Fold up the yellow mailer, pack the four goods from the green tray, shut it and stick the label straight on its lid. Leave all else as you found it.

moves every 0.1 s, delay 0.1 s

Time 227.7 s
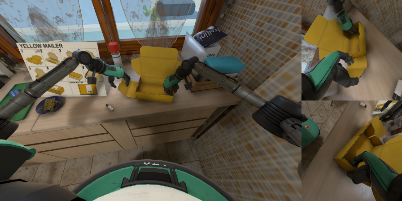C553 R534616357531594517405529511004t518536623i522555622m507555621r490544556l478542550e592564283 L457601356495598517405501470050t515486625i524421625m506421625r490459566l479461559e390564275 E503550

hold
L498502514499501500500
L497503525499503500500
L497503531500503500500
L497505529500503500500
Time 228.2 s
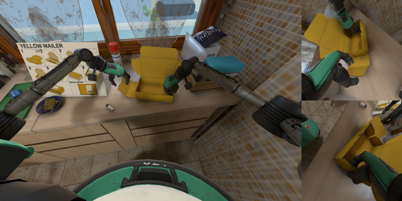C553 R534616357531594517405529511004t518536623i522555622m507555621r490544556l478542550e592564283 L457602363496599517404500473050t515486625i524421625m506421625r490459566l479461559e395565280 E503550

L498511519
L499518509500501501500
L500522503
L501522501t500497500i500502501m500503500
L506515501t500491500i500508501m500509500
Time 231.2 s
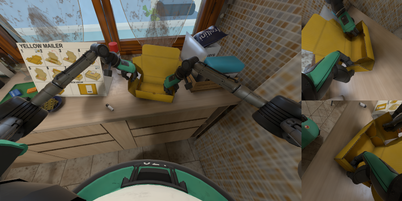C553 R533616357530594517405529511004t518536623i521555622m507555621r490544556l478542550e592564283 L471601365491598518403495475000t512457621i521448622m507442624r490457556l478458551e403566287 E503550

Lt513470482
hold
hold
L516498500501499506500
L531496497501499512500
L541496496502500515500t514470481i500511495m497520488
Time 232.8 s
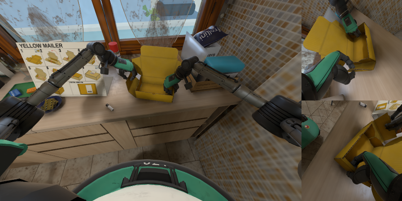C553 R534616357531594517405529511004t518536623i521555622m507555621r490544556l478542550e592564283 L468597365496598517403500474021t513470623i521436624m508431625r490458557l478459553e401564287 E503550

L501480502i502496501m499499500r500501506
L501488501t501502500m498500500r500501505l500500503
Li501499500r500501505l501500502
Lr500500502
L500501502r500500501l501500501
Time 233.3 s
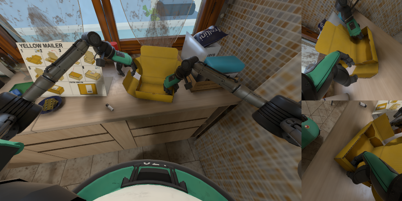C553 R533616357531594517405529511004t518536623i521555622m507555621r490544556l478542550e592564283 L468590365495598517403500474034t515477624i524429626m506429625r490460565l479461559e401563288 E503550

Ll500500501
Lr500500501
hold
L501501501
hold
hold
L501500502
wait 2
L499497502501494495500t500506500i500494500m500494500
L498492502502487491500t500512500i500489500m500488500
L496490503502483489500t500513500i500487500m500487500
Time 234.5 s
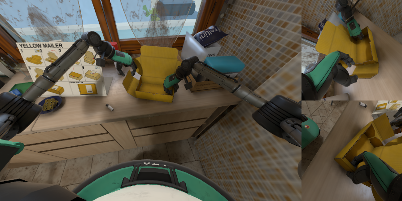C553 R533616357531594517405529511004t518536623i521555622m507555621r490544556l478542550e592564283 L469589365499598518405504469039t515480624i524426626m506426625r490460566l478461560e399563286 E503550

L495490504502483489500
L493493505502483489500
L492496506503484489500
L491499507503484489500
L491501507502483488500
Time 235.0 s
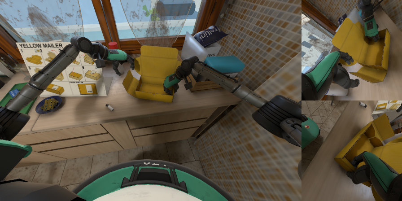C553 R533616357531594517405529511004t518536623i521555622m507555621r490544556l478542550e592564283 L466585367511597523420523444061t515491624i524415626m506415625r490460566l478461560e393565278 E503550

L491503507502483488500
L490504507503483489500
L491504507503484489500
L490504507502484489500
L490504508502483489500
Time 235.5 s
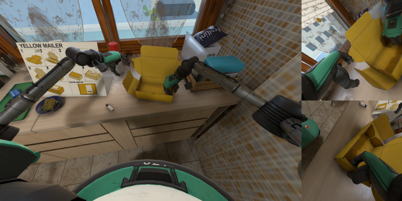C553 R534616357531594517405529511004t518536623i521555622m507555621r490544556l478542550e592564283 L461585370523592532446540425061t515491624i524415626m506415625r490460566l478461560e389568269 E503550

L491505507502483489500
L492505507503483489500
L492507507503484490500
L495519505501490494500
L498532503500496498500
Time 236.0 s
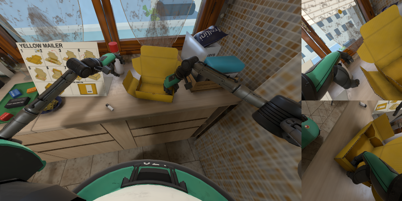C553 R534616357531594517405529511004t518536623i521555622m507555621r490544556l478542550e592564283 L457588374529585543478550416061t515491624i524415626m506415625r490460566l478461560e392577263 E503550

L500540502
L501541502
L501541502
L502539502
L511526500
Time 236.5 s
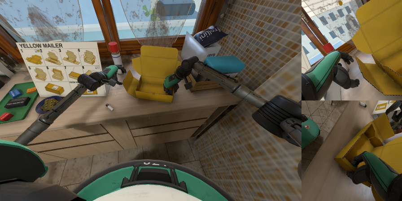C553 R533616357531594517405529511004t518536623i521555622m507555621r490544556l478542550e592564283 L456607374529585544479550416061t515491624i524415626m506415625r490460566l478461560e396583259 E503550

L522510498
L528499496
L528495496501499501500
L526492496503498502500
L526489495505498503500
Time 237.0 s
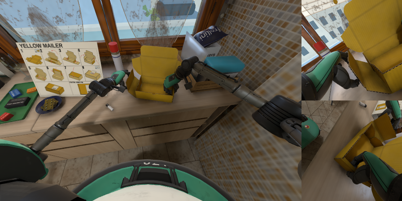C553 R534616357531594517405529511004t518536623i521555622m507555621r490544556l478542550e592564283 L467610372528585545479551416061t515491624i524415626m506415625r490460566l478461560e405591258 E503550

L527490495506499504500
L527492495505501505500
L521496497504508504500
L511499499502514504500
L503501501501512502500
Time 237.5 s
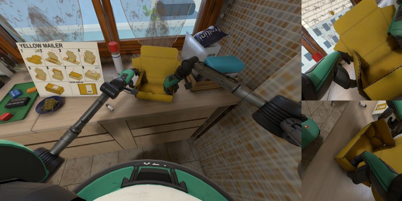C553 R533616357531594517405529511004t518536623i521555622m507555621r490544556l478542550e592564284 L479606369525582551472556422062t514492624i524414626m506415625r490460566l478461560e408592260 E503550

hold
hold
hold
L504501501500508502500
L507502500500516503500i500502499
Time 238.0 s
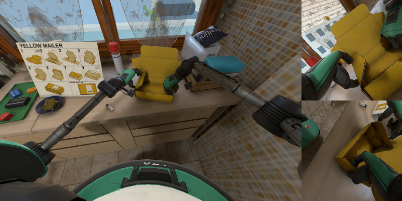C553 R533616357531594517405529511004t518536623i521555622m507555621r490544556l478542550e592564284 L479606369528582549465557425062t514492624i524414626m506415625r490460566l478461560e404589262 E503550

L506502501498519505500
L506503501496519507500t501499500i501503499m500501500
L505503501496518508500i501502500
L505503501495518508500t501498501m500501500
L505504501494517509500i500502501m500501500
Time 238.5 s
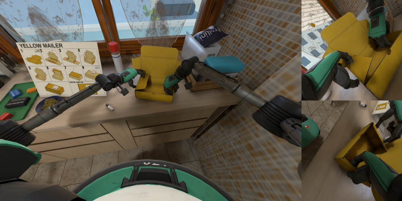C553 R534616357531594517405529511004t518536623i521555622m507555621r490544556l478542550e592564283 L483607368532587537437549439060t515491624i524416625m506416625r490460566l478461560e394569276 E503550

L505503501494516511500t500498500m500502500
L506504500493516512500t500495500i500504501m500502500r500500499
L506504500493516512500t500489499i500506500m500505499r500500497l501500498
L505504500494516512500t501483498i499509499m500509499l501500497
L504505500495515513500t501489498i499505499m500506499r500500497
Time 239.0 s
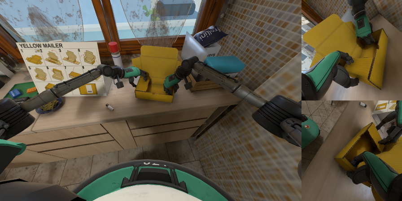C553 R534616357531594517405529511004t518536623i521555622m507555621r490544556l478542550e592564284 L484608367523595520415529456051t514485624i524420625m506418625r490460565l479461559e399563286 E503550

L504505500496515514500t501491499i500504500m500507500r500500497l501500497e516490519
L505505500496514514500t501494499m500504500l500500498
L505505500496514514500t501497500i501500500r500500499l500500499
L505505500496513513500t501502500i500497500m500499500r500500502l500500502
L503503501497509509500t501504501i500495500m501498501r500499504l500500502
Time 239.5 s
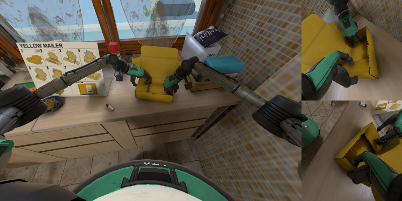C553 R534616357531594517405529511004t518536623i521555622m507555621r490544556l478542550e592564284 L485610366504599510402506479043t514482624i524425625m506423624r490460561l479461555e408559295 E503550

L502503502t501504500m501497501
Lt500503500r500500502l500500502
Lm500498501r500500501
hold
L499503502500501502500t500497500i500501500m499500500l501500501
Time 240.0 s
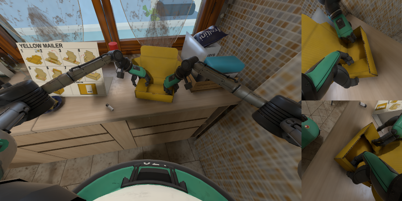C553 R533616357531594517405529511004t518536623i521555622m507555621r490544556l478542550e592564284 L485610366499600509401500484051t515487624i524421625m507420625r490460566l478461559e410558296 E503550

L499504502501503506500t500491500i500503500m500504500r500500499l501500500
L499505502501504509500t501485499i500507500m500507499r500500497l501500497
L499505502501504510500t501488499i500505500l500500497
L499507502501506511500t500497499i500501500m500503499r500500497
L500509502501508512500t500495499i500502499m500506499r500500497l500500498
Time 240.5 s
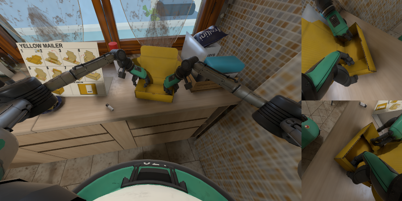C553 R534616357531594517405529511004t518536623i521555622m507555621r490544556l478542550e592564284 L484612366486598511401487491037t515477624i524426625m506423625r490460563l479461556e413556298 E503550

L500511502500509512500i500502500l500499498
L499511502500508510500r500499497
L499510502499506507500r500499499
L498507502499504504500r500499501l500500501
L498505502499502501500r500500502
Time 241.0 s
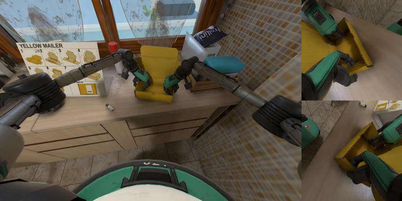C553 R533616357531594517405529511004t518536623i521555622m507555621r490544556l478542550e592564283 L483616366473595514404473503032t515475623i523428625m506427624r490459560l478460554e419556301 E503550

L498503502500501499500l501501502
L497503502500500498500r500500502
L497502502499500497500
L498501502499500497500t500498500i500503500m500503500r500500501
L498501502499500496500
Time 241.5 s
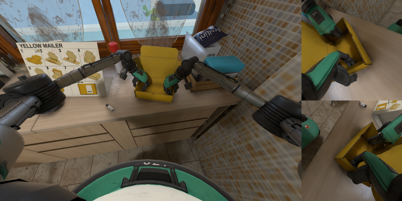C553 R533616357531594517405529511004t518536623i521555622m507555621r490544556l478542550e592564283 L482617366477596513403476505031t516473623i524428625m506427624r490459563l479461556e418556300 E503550

L498501502499500496500t500498500
R503511499 L498501502499500497500t500498500i500503499m500504500
L499500502499500498500t500498500i500503499
Lt500498500
Li500503500m500504499
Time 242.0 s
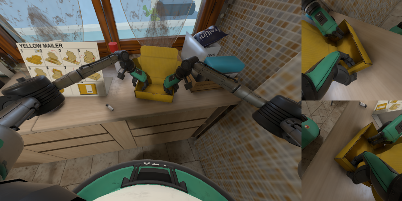C553 R533616357531594517405529511004t518536623i521555622m507555621r490544556l478542550e592564283 L482617366482598512402481505025t516470623i524430625m507429625r490459563l479461556e417557300 E503550

Lt500498500
R500501501500500500500 L500501501
Li499503500
Lt500498500m499504500
Rt502535481i499486494m498488494 L500500501t500495499i500503500
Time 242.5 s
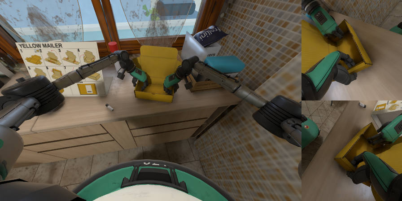C553 R533616357530594517405528511004t518537623i522556623m507556622r490544556l478542550e592564283 L482617366482598512402481505023t516470624i523433625m507432625r490459563l479461556e416557299 E503550

Lt500493498i500503499m500504499
Lt500492498i500504499m500505499r500500499
Lt500491498i499505499
Lt500490498m500505499
Lt500488497m500505499l500499499
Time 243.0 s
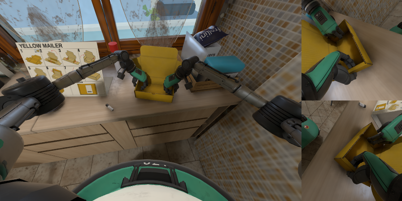C553 R533616357530594517405528511004t518537623i523556623m506555622r490544556l478542550e592564283 L482617366482598512402481505017t516468623i523436625m506435625r490459562l479461556e417557299 E503550

Lt501487496i500504499m500505498
Lt501485495i500505499m500505498r499500499
Lt501484495i500505499m500506498
Lt501484495
Lt501483494i500504499m499505499r500500499l500500499
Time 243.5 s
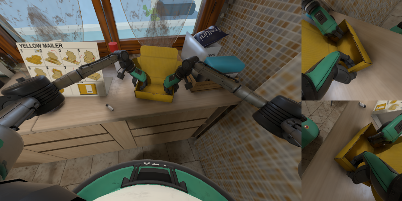C553 R533616357530594517405528511004t518537623i523556623m506555622r490544556l478542550e592564283 L481617366481597512402481505011t516466623i523440624m507439624r490459561l479460555e417557299 E503550

Lt501481493i499504499m499505499
Lt501480493i499505499
Lt501479492m500506498
Lt501478491i500505498m500506497r500500499
Lt502476490i500506498m500507497
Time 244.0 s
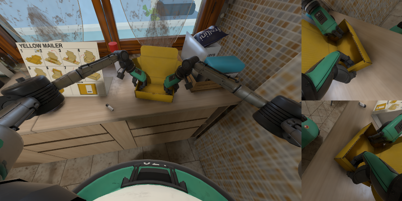C553 R534616357530594517405529511004t518537623i523556623m506555622r490544556l478542550e592564283 L481617366481597512402481505006t516464623i523444624m506442623r490458560l478460554e416557299 E503550

Lt502475490l500500499
Lt502475489m500507498
R500502500500500501500 L503501499500500501500t502474488i499505498r500500499
R500502500500500505500 L504502499500500503500t502473487i498506498m499508497
R501503500501500508500 L504503499501500506500t502472487i498507498m499509496
R501503500502499509500 L505504500501500507500t503472486l501499499
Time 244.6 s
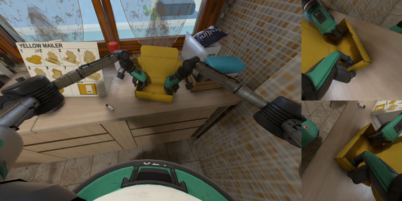C553 R534616357526595517404524511003t518537623i523556623m506555622r490544556l478542550e594565281 L481617366479597513403478505005t515463623i523444624m506442624r490458559l478460553e417556300 E503550

R501504500502500508500 L504505500501500506500t503470485i499508497r500499499
Ri497485493 Lt504469484m499510496
L503504500t504467483
Rt503533482i498484493m499488493
Lt505466482i499508497m500511495r500500499l500500499
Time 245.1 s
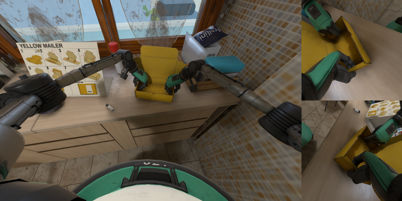C553 R534616357518596520402515512003t517537623i520556623m506555622r490544556l478542550e596566279 L481617367473595514404472504005t515463623i523445624m506442624r490458558l479459553e418556301 E503550

Lt505465480i499509496
R499506501499499501500
R500508500t502532484i497486494 Lt505463479i498510496m499512494
R500510500500500501500t501525489i498489496m502493496
R500512500t500518493i498493498m503496498 Lt505461478m499513494r500499499
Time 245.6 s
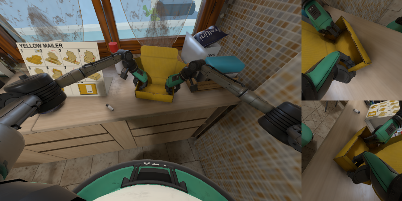C553 R534616357516597520402514511003t518537623i522555623m503554621r490544556l478542550e596566279 L481617367473595515404472504004t515463623i523445623m506442623r490458557l478459552e418556301 E503550

R500514500t500516494i500496499m502500500
R500516500t499513495i500498499m501501501
R500516500t499512496i501499500m500502502
R501517500t499512496
R501518499t499513496l500500501
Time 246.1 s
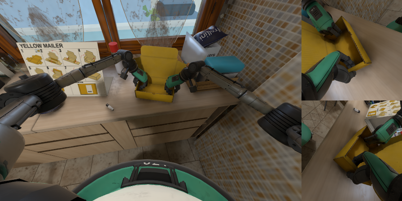C553 R534617358517596521402514512006t517534623i523555623m506555622r490543553l478542550e596567279 L481617367473595515404472504004t515463623i523445624m506442624r490457556l478459552e419556301 E503550

R502518499
Ri499500500
hold
hold
hold
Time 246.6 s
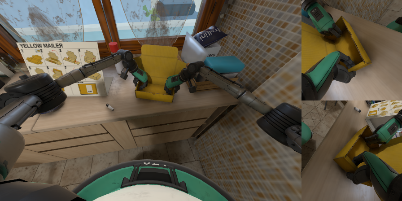C553 R533618358517596521402515512008t517533624i522556624m506556623r490543552l477542551e596567279 L482617367473595515404472504004t515463623i523444624m506442624r490457556l478459552e419556301 E503550

R503509499498500502500t500515495i500499499
R503503498498500504500t500516495i500498499m500499499
R504499499499500507500 Lt505461477l500499499
R504497499500500510500t500518494i500496499m500497499
R504498499501500510500
R503501500501501508500m500498500
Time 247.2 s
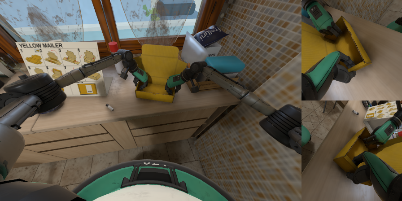C553 R534616357509597521401507511006t517534624i523555623m506554622r490544555l478542551e598568276 L482617366473595514404473505004t515463623i523444624m507442624r490457556l478458551e418556301 E503550

R502507500500501505500t500516495m500499500
R501511500t500514496i500499500m500501501
R502515500499500502500t500512497i500501501m500502501
R502518500t499511497i500502501m500503501
R502520499t499509498m500503501
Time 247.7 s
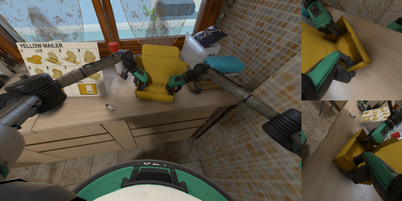C553 R534616358504597524401501511008t517532625i523556624m506555623r490544555l478542551e599569275 L482617367474595515404473505004t515462623i523444624m506441624r490457556l478458551e419556301 E503550

R503521499t499508498i500501500m500503501r500499502
Rt499508498r500499503l501500501
Ri500501500r500499504l501499502
Rt499510497r500499505
Rt499512497i500499500m500499500r500500504
Rt499514496i500498499m500498499l501501500
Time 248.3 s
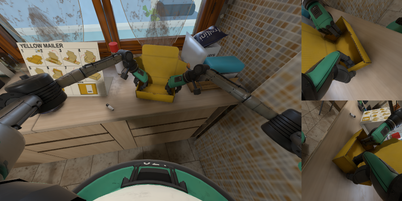C553 R534617358504597525401502511011t517530625i523556624m506557623r489543553l478542552e599569275 L482617367474595515404473505004t515462623i523444624m506441624r490457556l478458551e419556302 E503550

Rt500517495i500496499m500497498r500500503l500501499
Rt500516495i500497499m500498499
R504516499497500500500t501526490i499493497m500494497r500500504l501500500
R504511499496500498500t503539481i497487494m499489494
R504506499496501497500t504543478i497484493m499487493r500500503l501500500
R504503499496501496500
R504501499497501496500t504541477
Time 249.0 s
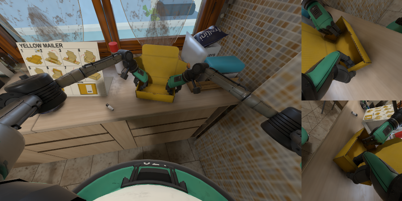C553 R535617357511597522401508512003t517534624i523553623m506552621r489543554l478542552e598567276 L482617366474595514404473505004t515462623i523444624m507441624r490457556l478458551e419556301 E503550

R504500499497500498500r500500502l500500499
R503500499498500499500t504539478i497485493m499489494
hold
hold
hold
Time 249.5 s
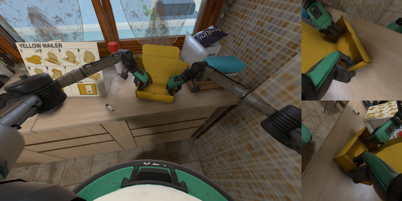C553 R535617357513597521401511511003t517536624i523554624m502552621r490543554l477542551e597567277 L482617366474595514404473505004t515462623i523443624m507441624r490457556l478458551e419556301 E503550

hold
R501501500
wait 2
R502500500500501502500
R503499500500501505500
R503500500500500506500
R504502500501500506500t503539478i497484492m503489494
R504505500500501505500 Lt506462477m498516493
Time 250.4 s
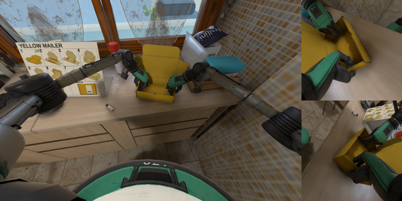C553 R535616357508597522401506511003t517535624i523553624m502552621r489544555l477542551e599568275 L483617366474595514404473505004t515461623i523443624m507440624r490457556l478458551e419556301 E503550

R504509500t501531486i499488494m502491495
R504512500t500512496i502496498m498496498
R504515500t500501500i502500501m496500500r500500501
R505517499m497500500r500500501
R506519499r500500501
